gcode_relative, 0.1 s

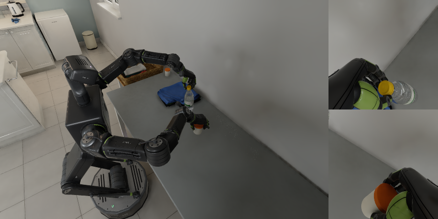R 620 -176 996, 13 0 -99, 99 5 13, 49, tips 15 12 124, 20 77 125, 4 76 125, -12 71 122, -28 90 109. L 638 41 1140, 0 0 -100, -100 8 0, 21, tips 15 -29 124, 22 -68 125, 4 -62 125, -13 -60 122, -28 -62 109. Base. Camera 214 -752 1811, 22 68 -70, 95 -32 -2

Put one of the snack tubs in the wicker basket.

T1 G91 G1 X0.0 Y0.0 Z0.0 A0.0 B0.0 C0.0 S34.6
T2 G91 G1 X0.0 Y0.0 Z0.0 A0.0 B0.0 C0.0 S5.7
M100 (base) -9.4 27.2 0.5
